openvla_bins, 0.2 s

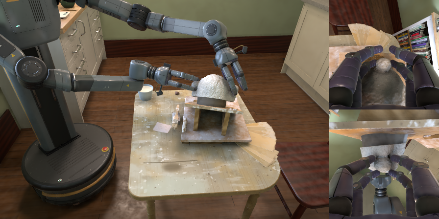R 130 -112 995, 94 28 -17, 20 -6 98, 36, tips 23 -30 175, 22 26 176, -22 21 174, -22 -21 174. L 307 -85 939, 38 92 -2, -20 6 -98, 14, tips 22 21 174, 22 -12 174, -22 -28 177, -22 25 177. Camera 1415, 0 -80 -60

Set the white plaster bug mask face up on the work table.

130 115 126 128 128 128 36 128 128 128 128 128 128 128 128 128 128 128 128 130 115 127 128 128 128 0 128 120 125 128 139 123 128 139 124 128 117 124
